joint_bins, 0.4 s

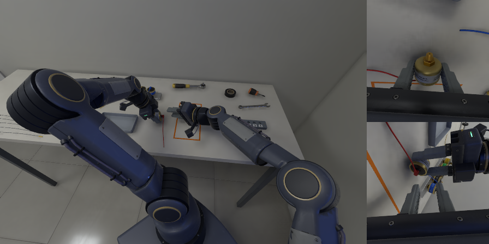R joints -47 83 34 53 26 30 -9, 259 502 935, -35 85 -39, -40 24 88, 28. L joints -32 -24 -92 107 -14 46 -93, 212 567 880, 39 -3 -92, 47 86 17, 44. Torso joints 434. Camera 16 67 1444, 37 54 -76, 82 -57 0

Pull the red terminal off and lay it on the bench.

122 137 127 117 128 128 128 65 131 86 135 117 142 146 111 79 128
